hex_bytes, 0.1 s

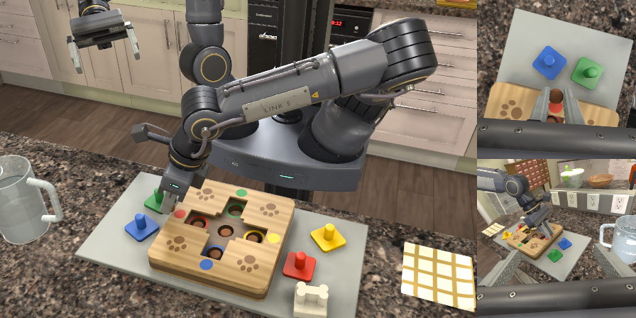R -277 406 831, 33 34 -88, -94 10 -32, 110. L -137 581 584, -35 93 5, 16 0 99, 20. Camera 662, 0 63 78, 100 1 0

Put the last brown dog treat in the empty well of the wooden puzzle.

80080080180080080000070C8617AA7EF80E868FF5
